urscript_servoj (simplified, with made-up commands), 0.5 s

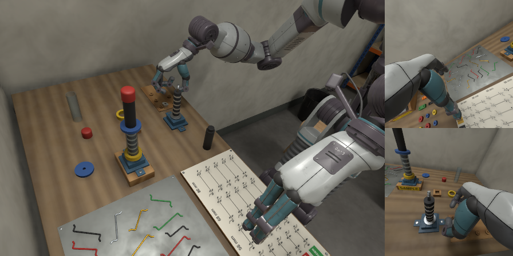R joints -6 30 26 131 40 -75 32, 477 -424 87, 14 32 -94, 93 -38 2, 19, tips 24 31 133, 25 86 135, 9 54 93. L joints 65 47 -49 132 41 -99 62, 584 143 256, 0 0 -100, -100 0 0, 119, tips 21 13 152, 30 -130 154, 6 -130 154. Torso joints 539. Base. Camera 874 216 644, -46 -56 -69, -83 55 11
right: servoj([-0.1045, 0.5307, 0.4453, 2.2788, 0.6894, -1.3053, 0.5571])
right: rq_move(214)
right: set_thumb([0.024, 0.031, 0.133])
right: set_index([0.025, 0.086, 0.135])
right: set_middle([0.009, 0.054, 0.093])
left: servoj([1.1360, 0.8182, -0.8573, 2.3003, 0.7225, -1.7364, 1.0845])
left: rq_move(0)
left: set_thumb([0.021, 0.013, 0.152])
left: set_index([0.030, -0.130, 0.154])
left: set_middle([0.006, -0.130, 0.154])
set_torso([0.539])
set_base([0.000, 0.000, 0.0000])

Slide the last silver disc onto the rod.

right: servoj([-0.1215, 0.3465, 0.4323, 2.2901, 0.3230, -1.2960, 0.7627])
right: rq_move(213)
left: servoj([1.1364, 0.8175, -0.8582, 2.2998, 0.7218, -1.7370, 1.0843])
